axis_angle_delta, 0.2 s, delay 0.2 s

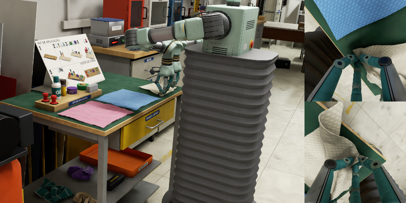R 391 -210 816, 0 0 -100, -99 -15 0, 1, tips 0 -12 145, 5 3 143, -6 4 144. L 350 -29 828, 0 0 -100, 100 0 0, 6, tips 0 20 144, 6 4 147, -4 5 147. Base. Camera -467 1701 1382, 44 -85 -31, -88 -47 6

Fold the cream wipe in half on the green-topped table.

right position: 0.0 0.0 1.6; rotation: 0.12 0.13 -0.98 0.5; gripper: 0.0; thumb: 0.0 1.3 -0.7; index: -1.4 -0.8 -1.0; middle: 1.4 -1.0 -1.0
left position: 0.1 0.0 1.8; gripper: 2.2; thumb: 0.0 -0.8 -0.3; index: -2.6 0.7 -1.7; middle: 2.4 0.7 -1.7
base: 0.0 0.0 0.0
